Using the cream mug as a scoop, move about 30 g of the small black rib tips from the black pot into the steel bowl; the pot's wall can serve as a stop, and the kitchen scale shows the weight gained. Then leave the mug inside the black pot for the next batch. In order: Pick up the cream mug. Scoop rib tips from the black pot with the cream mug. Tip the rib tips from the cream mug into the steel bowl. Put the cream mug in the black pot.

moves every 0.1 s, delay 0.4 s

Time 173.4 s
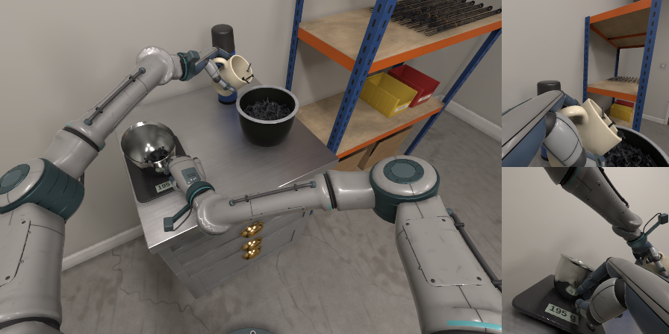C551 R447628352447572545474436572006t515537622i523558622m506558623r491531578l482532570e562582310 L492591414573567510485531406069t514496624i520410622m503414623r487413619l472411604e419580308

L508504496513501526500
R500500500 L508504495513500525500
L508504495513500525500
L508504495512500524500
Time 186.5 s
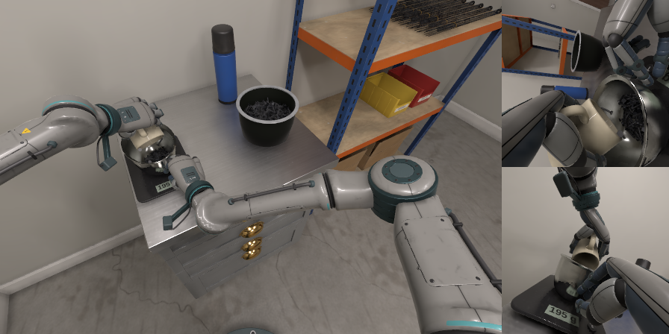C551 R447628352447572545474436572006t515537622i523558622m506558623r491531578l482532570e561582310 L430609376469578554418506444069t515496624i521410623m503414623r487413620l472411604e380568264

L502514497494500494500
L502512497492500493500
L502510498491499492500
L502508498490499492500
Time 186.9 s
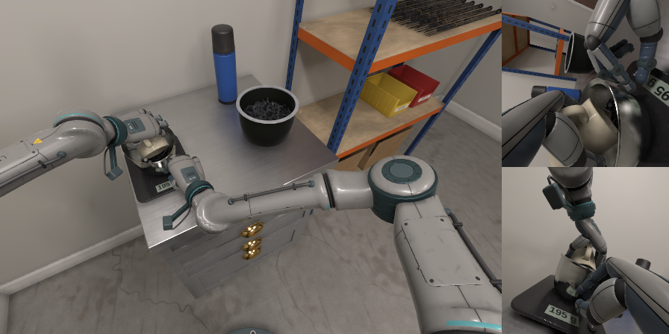C551 R446628353447572545474435572006t515537622i523558622m506558623r491531578l482532570e561582310 L431617375472582550418506444069t515496624i521410623m503414623r487413620l472411604e380569265

L501506498489499492500
L500504498489499491500
L500503499489499491500e503502508
L500502500489499491500
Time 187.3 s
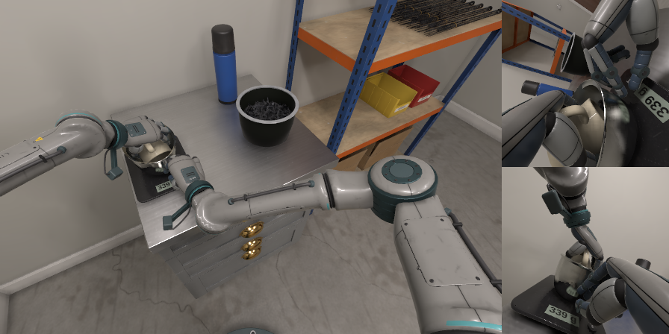C551 R446628353447572545474435572006t515537622i523558622m506558623r491531578l482532570e561582310 L433623373481590539419508442069t515496624i521410623m503414623r487413620l472411604e380569266

L501500499489499490500
L501498500490499490500
L500497500490499491500
Ri501502500 L499496501490499491500
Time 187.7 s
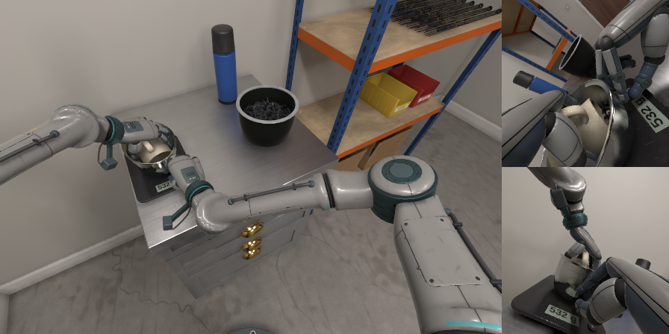C551 R446628353447572545474435572006t515537622i523558622m506558623r491531578l482532570e561582310 L433624372493597523421509440069t515496624i521410623m503414623r487413620l472411604e381569270

L498495501490499490500
L498495501490500490500
Ri501502501 L497493502490500490500
L496490503490500490500t505446482m501519497
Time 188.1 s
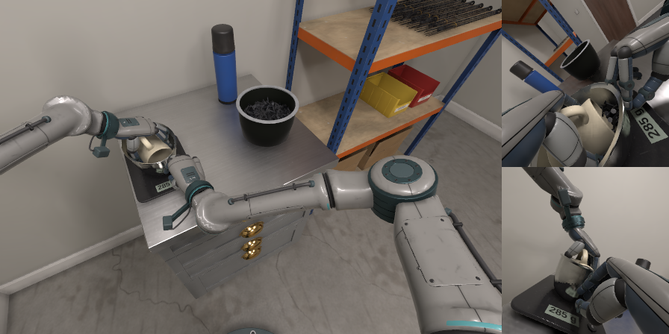C551 R447628353447572545474436572005t515537622i523557622m506558623r491531578l482532570e561582310 L434624371507599507423510437069t515496624i521410623m503414623r487413620l472411604e383569273

L496487504490500490500
Ri500502500 L496484506490500490500
R502499498 L495483507489501490500
R504499495i499500500 L495482508489502490500
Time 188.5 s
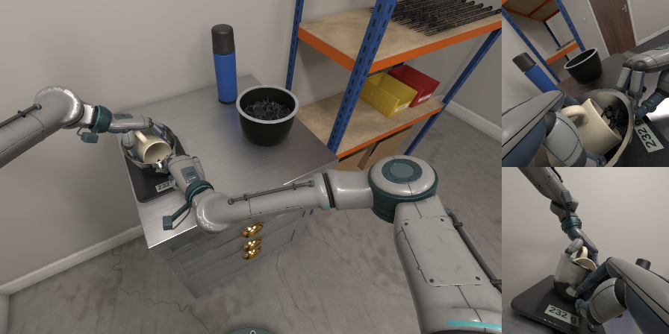C551 R446628353447572545474435572006t515537622i524558622m506558623r491531578l482532570e561582310 L433622372523597492425512435069t515496624i521410623m503414623r487413620l472411604e385569278

R506499494 L495483509489502491500
R506499493i500499500 L495485509489501492500
R506499494i500499500 L495488507491500493500
R504500495 L496491505493500494500
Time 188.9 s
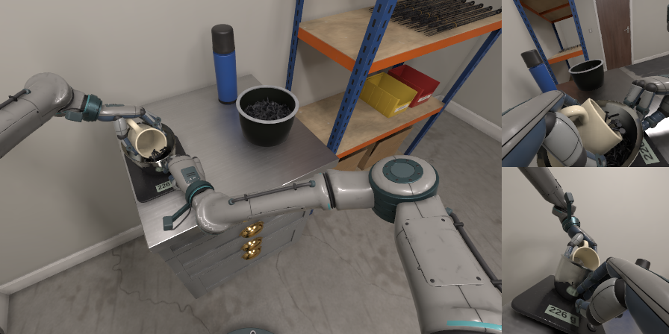C551 R447628352447572545474435572007t515537622i524560622m506558623r491531578l482532570e562582310 L431615374537590476426514434069t515496624i521410623m504414623r487413620l473411604e390569285

R502500497 L497494502
hold
R500499499 L500499500500500500500
hold
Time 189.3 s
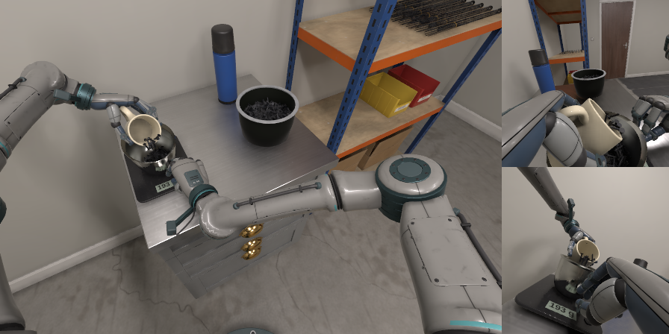C551 R449627349447572545474435572006t515537622i524559622m506558623r491531578l482532570e564581309 L429609377547580463426513434069t515496624i521410623m504414623r487413620l472411604e400570295

hold
hold
hold
hold
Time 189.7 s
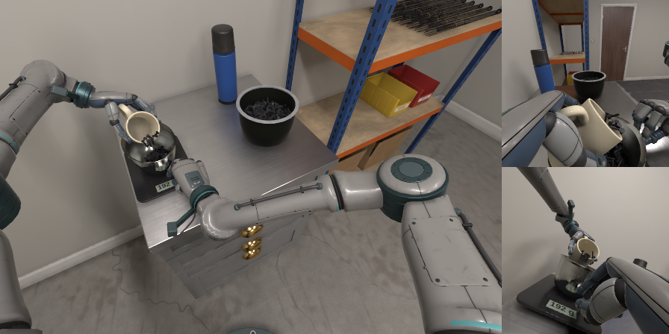C551 R450627349447572545474435572006t515537622i524558622m506558623r491531578l482532570e564581310 L429608377549578461426513433069t515496624i521410623m504414623r487413620l472411604e403571298

R506496497 L497492501498499499500
R512491495 L495486503497497497500
R518488495 L495482504496495495500
R522486495500501499500e523492495 L495479503496494494500
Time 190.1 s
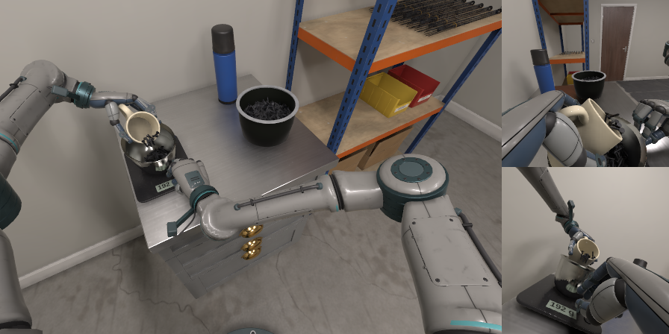C551 R450627349447572545474436572006t515537622i524558622m506558623r491531578l482532570e564581309 L429608377549578461426513433069t515496624i521410623m504414623r487413620l472411604e403571298

R528485496499503498500 L496477501497491494500
R534485498498504497500 L498476498498488493500
R539486501498505495500 L503479498500486494500
R543486503497507493500 L511482501501486495500
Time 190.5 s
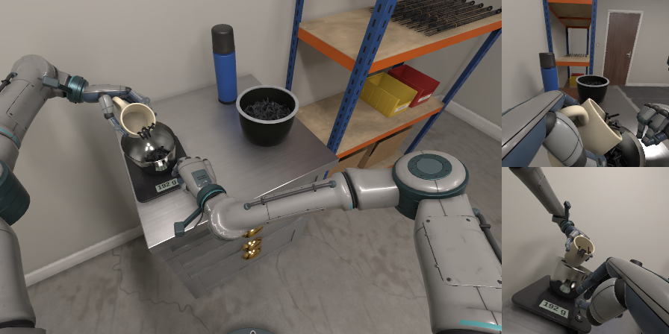C551 R456623347447572545474436572006t515537622i524558622m506558623r491531578l482532570e569578309 L427602379555573460431513429069t515496624i521410623m504414623r487413620l472411604e405571300

R546486506497508493500e533480482 L521486506502488496500e482498480
R548488507497508493500 L528490511502491497500
R547489507496507494500 L534492517502493498500
R545490507496507494500 L538494520502495499500
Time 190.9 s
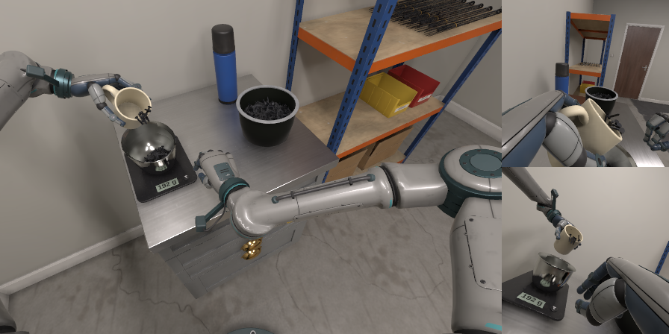C551 R472617347455576547475439575006t515537622i524558622m506558623r491531578l482532570e582571305 L429592379568567470447518417069t515496624i521410623m504414623r487413620l472411604e397567292

R543492507497507494500e525492477 L539495520502495500500
R543495507497507495500 L539495521503495500500
R541496506497507496500 L539495521503495500500
R540496506498507496500 L539497521502495500500
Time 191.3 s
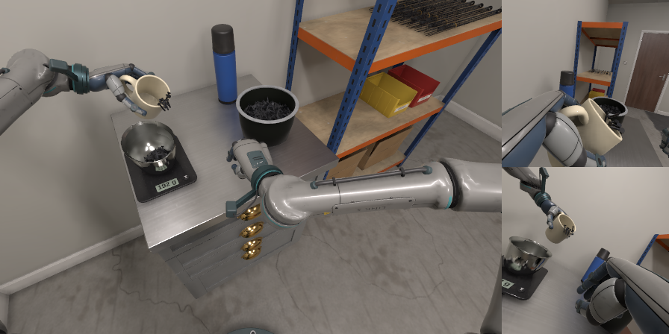C551 R492612350468582547478445581006t515537622i524558622m506558623r491531578l482532570e595563296 L441588385574564481458521412069t515496624i521410623m504414623r487413620l472411604e392566287

R541496507498507496500 L539499520502495499500
R541497507497507496500 L539501520503495499500
R540497506497506496500e516505476 L539502521503495500500
R540496506498506496500e515507476 L538504521502495500500
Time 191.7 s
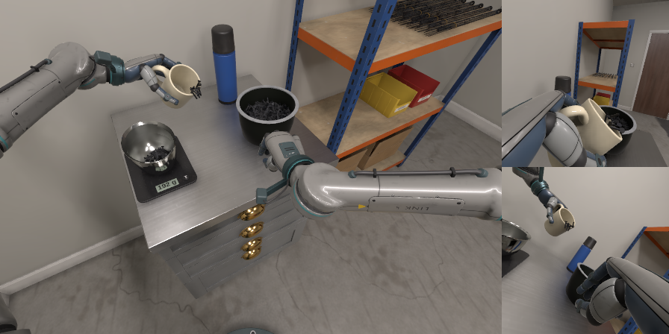C551 R511610352478586546483450585006t515537622i524558622m506558623r491531578l482532570e606560285 L459587394576564488465524410069t515496624i521410623m504414623r487413620l472411604e398564293

R539497506498506496500e512504478 L539505521502495500500
R536497506498506497500e509503481 L539504520502495500500
R531497505498506497500e508504484 L539504520503495500500
R525498504498504497500 L537505518503496501500
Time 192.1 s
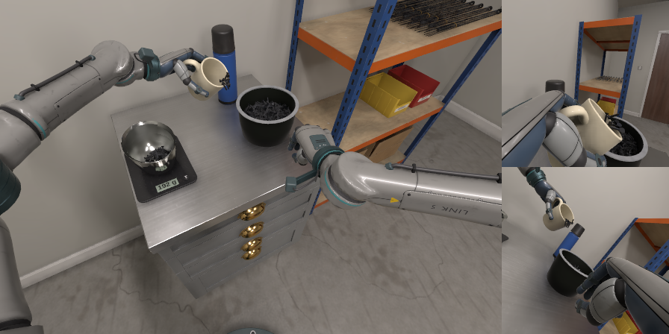C551 R529609355488589545489454588006t515537622i524558622m506558623r491531578l482532570e614561274 L476587404577564495472528408069t515496624i521410623m504414623r487413620l472411604e407564300

R514499502 L534503514504497504500
R504499500500501500500 L531501510505497508500
L526499503507498512500
L523497496509500516500
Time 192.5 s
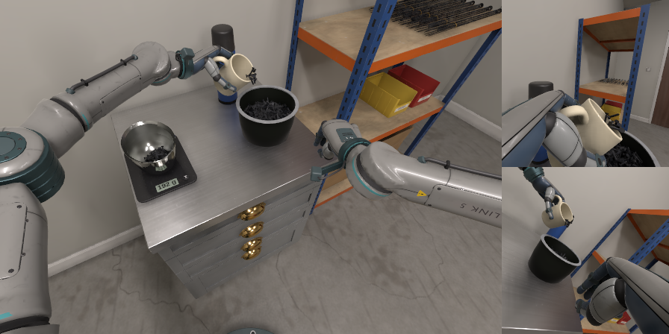C551 R544607358496590543494457590006t515537622i524558622m506558623r491531578l482532570e618562265 L493590413577563503478531407069t515496624i521410623m504414623r487413620l472411604e419565307

L520496492509501518500t506446481
R500500500 L518496492508501518500
L514497493507501516500
L511497494506501513500
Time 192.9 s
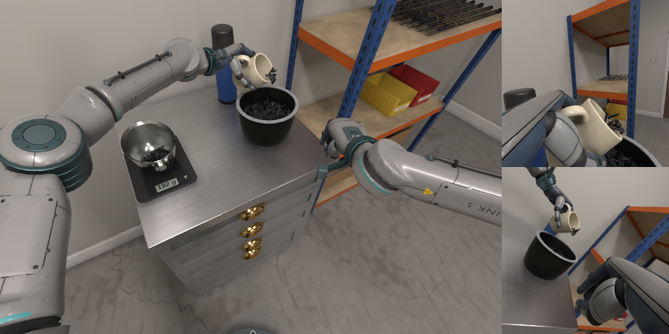C551 R546607358497591542495458591006t515537622i524558622m506558623r491531578l482532570e619563263 L506591416568573510476535410069t515496624i521410623m504414623r487413620l472411604e431562311

L506498496504500508500
L501498498501500503500
Lt503446481m501518496r501506500
hold
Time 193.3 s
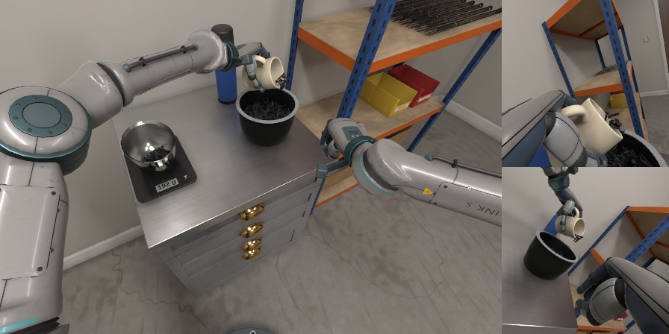C551 R546607358497591542495458591006t515537622i524558622m506558623r491531578l482532570e619563264 L512591413548586519465538414069t517497624i521410622m504414623r487414620l472411604e437551309

L500500500
hold
hold
Rt500492500i500508501m500508500 L501507499499501501500t502446481
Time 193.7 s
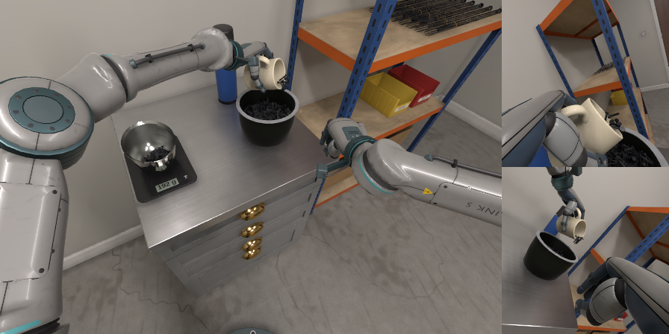C551 R546607358497591542495458591006t515537622i524558622m506558623r491531578l482532570e619563263 L513590412544587521463538415069t517497624i521410623m504414623r488414620l472411604e439547308

Rt500480500i500518501m500520500 L502516499498502503500
Rt500469500i500526501m500531500 L503524500497503504500
Rt500463500i500534497m500536500 L503526501497504504500
Rt500471499i500527496m500529499 L502528500497503504500
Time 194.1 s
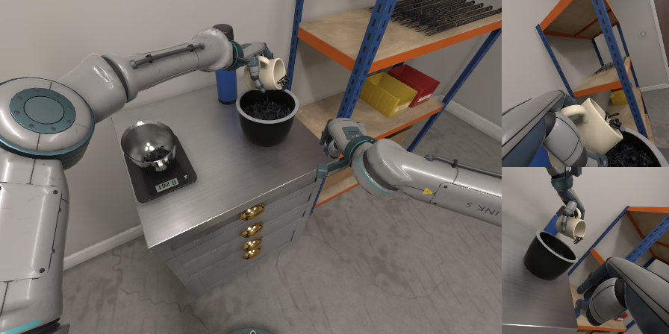C551 R546607358497591542495458590006t515537622i524558622m506558623r491531578l482532570e619563263 L513591413544587520463538415069t517497624i521410623m504414623r488414620l472411604e439548308

Rt500481499i500519496 L502528499498502504500e503518505
L502525498499502503500e503515505
R500500499m500502500 L501522499499501501500e503512503
L501519499
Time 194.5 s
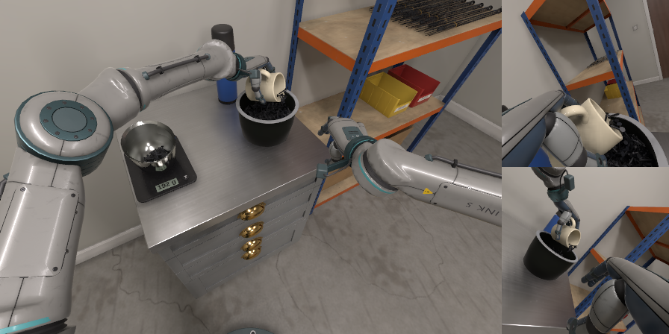C551 R546607358497591542495458591074t515503623i524590623m506593624r491531578l482532570e619563263 L514602412540591514457532416069t517497624i521410623m504414623r488414620l472411604e442553310

L501516499
Ri500501500 L500513499
L501511499
L500509499
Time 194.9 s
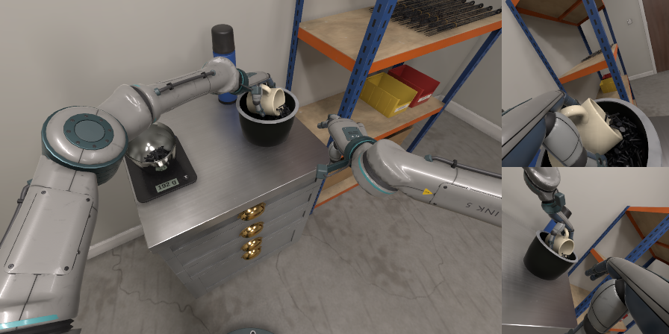C551 R546608358497591542495458591093t515490622i524603619m506605622r491531578l482532570e619563263 L515613412538592511454529416069t516497624i521410623m504414623r488414620l472411604e443560312

L500506500t502446481r500505500
L500503500
hold
L500500499500500501500
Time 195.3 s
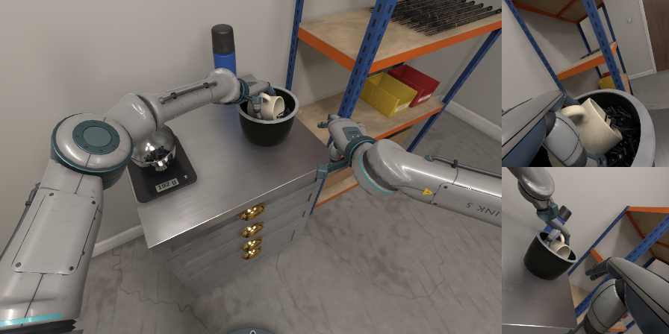C551 R546607358497591542495458590093t515490622i524603619m506605623r491531578l482532570e619563263 L515619412538592511454529416069t516497624i521410623m504414623r488414620l472411604e444564313

hold
hold
Lt504446481i500529499m500518497
hold
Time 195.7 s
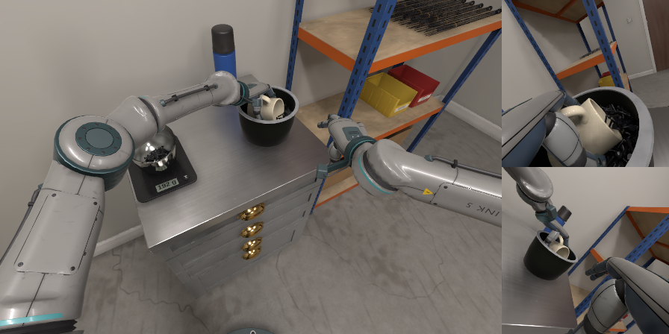C551 R546607358497591542495458590093t515490622i524604619m506605623r491531578l482532570e619563263 L515620412538592512455529416069t515496624i521410623m504414623r488413620l472411604e444565313

hold
hold
hold
hold
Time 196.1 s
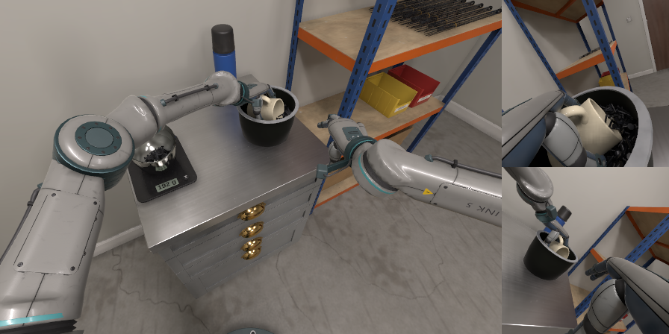C551 R546607358497591542495458590093t515490622i524604619m506605623r491531578l482532570e619563263 L515621412537592512454529416069t515496624i521410623m504414623r488413620l472411604e444564313

L501501500t504448484i499527499m501517497r500505500l500499500
Lt502464494i500515501m500507500r500499501l500496498
L500500500t500494500i500497499m500491500r500488501l499491496
Lt499512498i501488497m500484499r500484500l499489495
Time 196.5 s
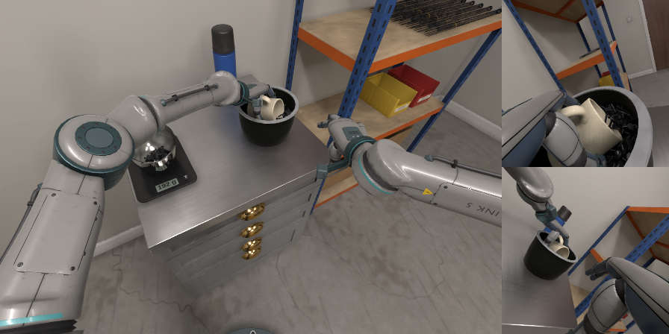C551 R546607358497591542495458590093t515490622i524604619m506605623r491531578l482532570e619563263 L515621411537592511454529416069t515496624i521410622m504414623r488413620l472411604e444564313

Lt500514498i500488497m500483499r500488499
Lt500515497i500489497r500493499
Li500496499m500496500r500497499
Lt500503499
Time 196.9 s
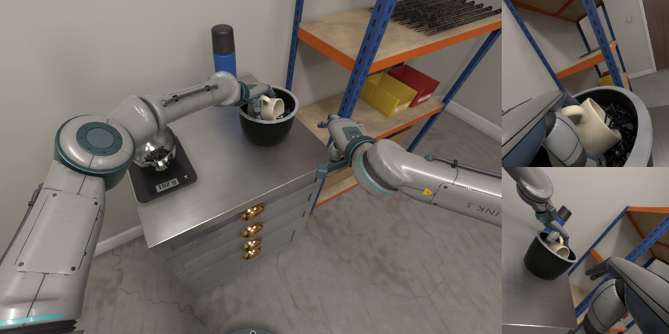C551 R546607358497591542495458590093t515490622i524604619m506605623r491531578l482532570e619563264 L515621412537592511454529416073t515496623i521407622m504409624r488407621l472405602e444564313

hold
Lt500499501i500501500
hold
Lt500499501
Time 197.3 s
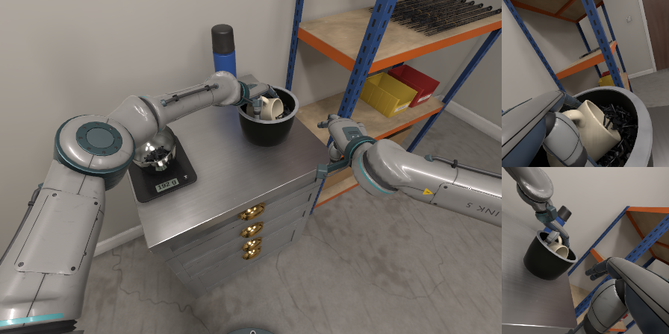C551 R546607358497591542495458590093t515490622i524604619m506605623r491531578l482532570e619563264 L515621412537592512454529416093t515511621i521396619m504395623r487396620l471399599e444564313

hold
Lt500499500
L499498500
L497493499
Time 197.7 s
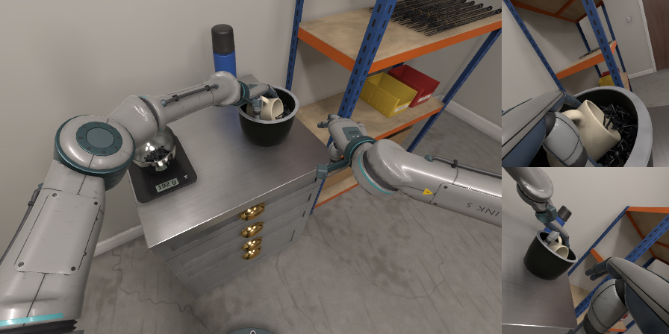C551 R546607358497591542495458590093t515490622i524604619m506605623r491531578l482532570e619563264 L515621412537592512454529416093t515510622i521397619m504396623r487396619l471399599e444564313

L495487498
L493482498
L492478497
L492474496
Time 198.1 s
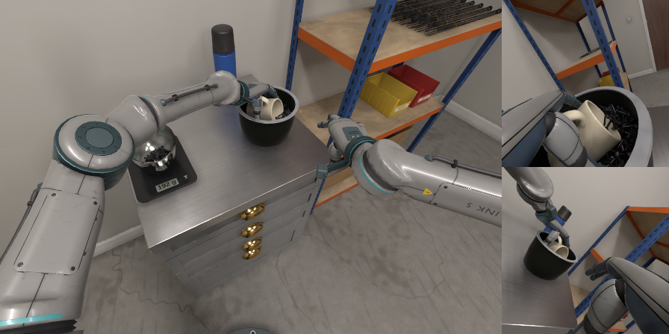C551 R546607358497591542495458590093t515490622i524604619m506605623r491531578l482532570e619563263 L515620411537592512454529416093t515509622i521397619m504396623r487396619l471399599e444564313

L492471495
L493469491
L493469485
L491471477
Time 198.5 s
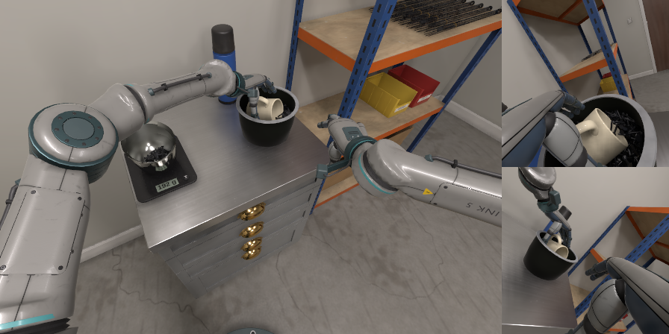C551 R546607358497591542495458590093t515490622i524604619m506605623r491531578l482532570e619563263 L512612410537592512454529416093t515509622i521397619m504396623r487396619l471399599e441559312

L488474470500500499500
L486479463
L485484458
L485487457
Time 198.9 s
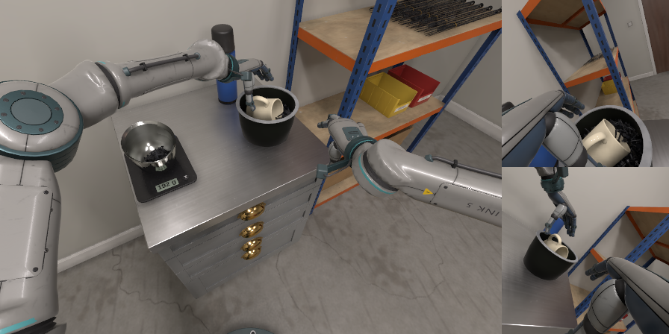C551 R546607358497591542495458590093t515490622i524604619m506605623r491531578l482532570e619563263 L509598405537592512454529416093t515509622i521397619m504396623r487396619l471399599e436548308

L486488459
L488489465
L491493474
L495497487
